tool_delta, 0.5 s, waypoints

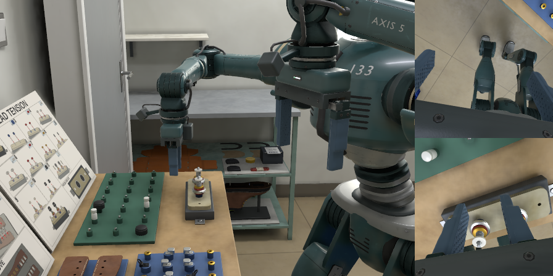R -84 416 1096, 0 100 0, 10 0 99, 39. L 144 218 647, 0 100 0, -44 0 90, 110. Base. Camera 518, 0 30 96, 100 1 0

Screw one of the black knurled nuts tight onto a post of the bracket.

R544350537500500567500 L500500499 B500500500
